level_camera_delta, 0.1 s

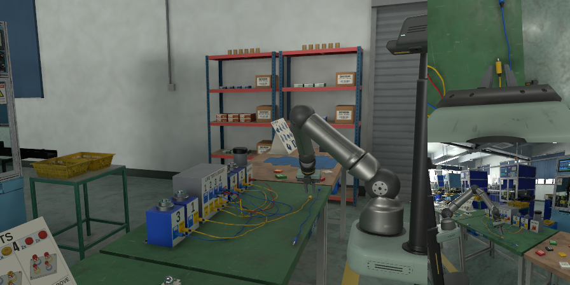R 469 541 1872, 17 91 38, 91 0 -41, 24. Base. Camera 587, 0 15 99, 100 3 0

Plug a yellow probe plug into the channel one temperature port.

R500501501500500500500 B500500500
